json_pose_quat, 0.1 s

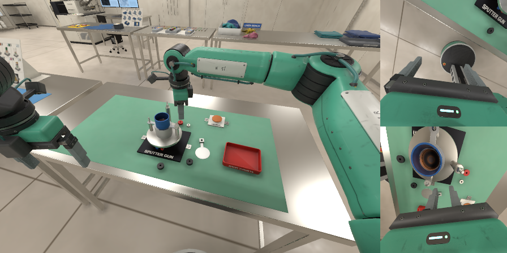R 608 21 142, 0 0 -100, 100 10 0, 29. L 347 300 207, 0 0 -100, 0 -100 0, 110. Camera 138 -1 503, 74 -2 -68, -3 -100 0
{"right": {"position": [0.608, 0.021, 0.142], "rotation": [0.001, -0.672, -0.740, -0.001], "gripper": 0.029}, "left": {"position": [0.347, 0.300, 0.207], "rotation": [0.000, 1.000, 0.001, -0.001], "gripper": 0.110}}

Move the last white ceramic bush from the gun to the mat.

{"right": {"position": [0.575, 0.034, 0.149], "rotation": [0.005, -0.568, -0.823, 0.003]}, "left": {"position": [0.347, 0.299, 0.207], "rotation": [0.000, 1.000, 0.000, 0.000]}}
